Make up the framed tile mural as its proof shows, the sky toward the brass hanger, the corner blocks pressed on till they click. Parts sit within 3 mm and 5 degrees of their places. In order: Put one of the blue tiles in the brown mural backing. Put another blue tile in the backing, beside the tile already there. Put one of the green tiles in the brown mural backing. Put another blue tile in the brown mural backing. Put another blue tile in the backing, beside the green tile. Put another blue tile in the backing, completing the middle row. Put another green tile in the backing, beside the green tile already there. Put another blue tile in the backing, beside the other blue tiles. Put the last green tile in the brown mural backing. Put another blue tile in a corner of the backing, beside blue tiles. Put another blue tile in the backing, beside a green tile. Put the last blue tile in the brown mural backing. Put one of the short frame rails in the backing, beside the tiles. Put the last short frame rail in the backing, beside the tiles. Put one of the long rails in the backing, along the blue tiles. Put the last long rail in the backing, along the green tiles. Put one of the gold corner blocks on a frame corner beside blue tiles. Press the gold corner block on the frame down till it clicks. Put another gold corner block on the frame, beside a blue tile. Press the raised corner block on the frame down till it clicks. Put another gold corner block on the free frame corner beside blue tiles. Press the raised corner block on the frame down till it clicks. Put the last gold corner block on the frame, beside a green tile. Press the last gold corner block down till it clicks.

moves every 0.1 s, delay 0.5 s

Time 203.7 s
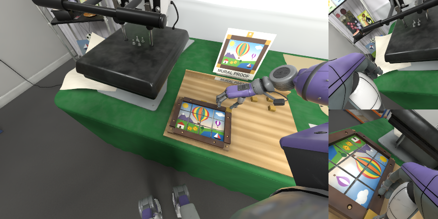C557 R574615332496600502405495531043t514516625i523574625m506574625r490540566e620528267 L423526280500600500528500404096t515512623i521394624m504394625r487393622e377524228 E484557

R546498517501538500500
R532502511500527500500
R524502509500521499500
R523502508500520499500
R523501508500519500500
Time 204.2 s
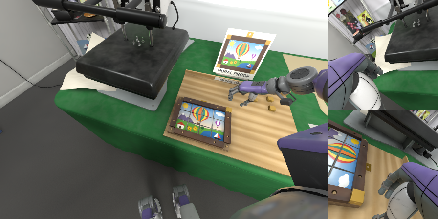C557 R594613339497600503437496578040t515519625i523574625m506574625r490540566e622520263 L423527280500600500528500404096t515512623i521394624m504394625r487393622e377525228 E484557

R523502508501518500500
R519503507501516500500
R518504506500515500500e485485528
R517504505499514500500e483486529
R516505505499514500500e483490527
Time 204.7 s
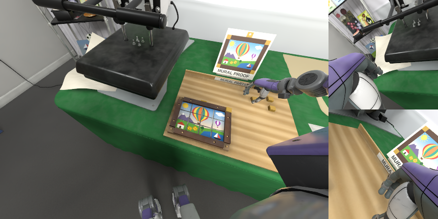C557 R611613345499600504479496598040t515519625i523574625m506574625r490540566e620515266 L423526280500600500528500404096t515512623i521394624m504394625r487393622e377524228 E484557

R515506505500513500500
R511510504500509499500
R507511502500505499500
R503510500
R501506499500501500500
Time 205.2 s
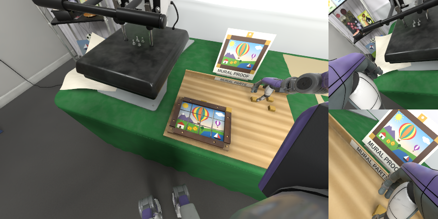C557 R620614348500600504506496600040t515519625i523574625m506574625r490540566e613509279 L423526280500600500528500404096t515512623i521394624m504394625r487393622e377524228 E484557

hold
R500501500
hold
hold
R500503501
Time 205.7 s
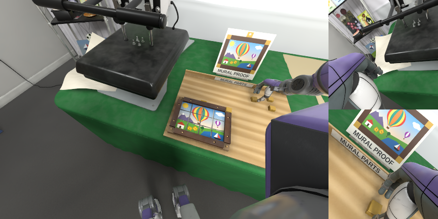C557 R624619350501600504518496598040t515519625i523574625m506574625r490540566e610511284 L423526280500600500528500404096t515512623i521394624m504394625r487393622e377524228 E484557

R500507501
R500509500
R500508500
R500505500
R500503500
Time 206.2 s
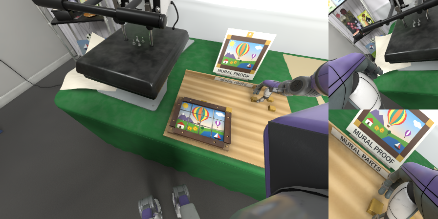C557 R625620350501600504519496598040t515519625i523574625m506574625r490540566e610512284 L423526280500600500528500404096t515512623i521394624m504394625r487393622e377524228 E484557

hold
R500501500
hold
hold
Rt500504500i500497500m500497500
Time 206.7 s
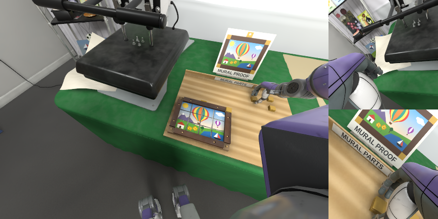C557 R624623350501600504518496598040t515519625i523574625m506574625r490540566e610514285 L423526280500600500528500404096t515512623i521394624m504394625r487393622e377524228 E484557

Rt500510500i500492500m500492500
Rt500503499i500497500m500497500
Rt501507498i500497499m500497499r500500499
Rt500503500i500498500m500498500r500500501
Ri500496500m500495500r500500501
Rt500497501
Rt500502500i500499500m500499500
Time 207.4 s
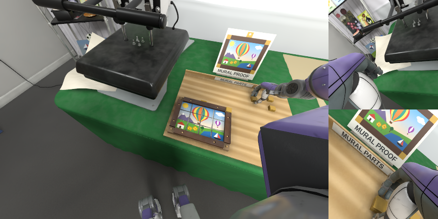C557 R624623350501600504519496598029t515525625i523569625m506569625r490540566e610515285 L423526280500600500528500404096t515512623i521394624m504394625r487393622e377524228 E484557

Rt501508498i500499499m500499499r500500498
Rt501514496i500497499m500498498r500500497
R500499500t501514496i499496499m500496498
R500494500i499493499m500494498r500500497
R499489500t501510497m499493498r500500497
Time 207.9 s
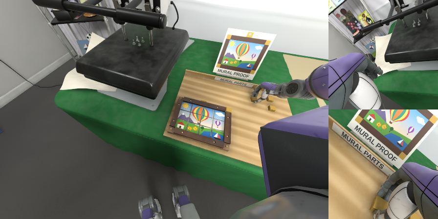C557 R624623350501600504519496598026t515526625i524566625m506566625r490540566e610515285 L423526280500600500528500404096t515512623i521394624m504394625r487393622e377524228 E484557

R499484500
R499482500t501511497r500500497
R494482498
R487484495
R475489491r500501497
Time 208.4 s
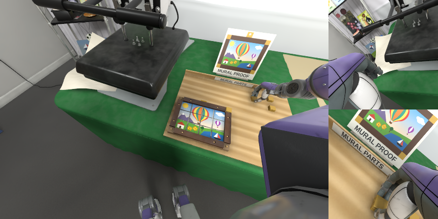C557 R624622350501600504519496598023t515530624i524567626m507567625r490540563e610513285 L423526280500600500528500404096t515512623i521394624m504394625r487393622e377524228 E484557

R464494486500501500500
R450498480500502500500
R441499477500502500500r500501499
R434500474500502500500
R432500473500502501500e448491529
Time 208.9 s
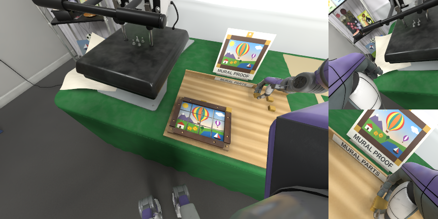C557 R621613349501600505519495598023t515529624i523566626m506566625r490541559e605502287 L423526280500600500528500404096t515512623i521394624m504394625r487393622e377524228 E484557

R450501479e456496523
R476501489499500501500e474500513
hold
R501501500
hold
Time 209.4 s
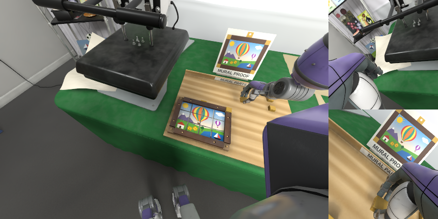C557 R592612338502600505522494597023t515529624i523566626m506566625r490542556e582493302 L423526280500600500528500404096t515512623i521394624m504394625r487393622e377524228 E484557

hold
R498499496500496500500
R496500489500490500500e516499492
R491500474499478500500e539499478
R487500461499467500500e553500466
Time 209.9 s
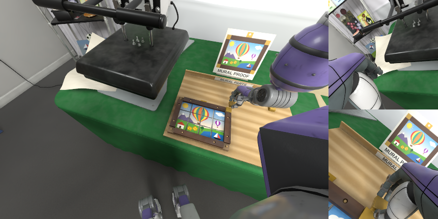C557 R583613333501600505522495597023t515529624i523566626m506566625r490542556e575493306 L423527280500600500528500404096t515512623i521394624m504394625r487393622e377525228 E484557

R482500451500458501500e549501465
R480500447500454501500e532502474
R480500446500454500500t500512497i499494498m501495499r500501499e516501486
R480501446500454500500e505502497
R480501446499453501500e497504505
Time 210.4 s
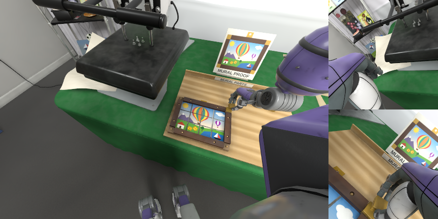C557 R580612326500600504501496600023t515529624i523566626m506566625r490542556e588492298 L423527280500600500528500404096t515512623i521394624m504394625r487393622e377525228 E484557

R483502450499456500500e492505510
R487503461499466500500e493507509
R491504473499477500500e495506508
R495504486499488500500e497506506
R498504495
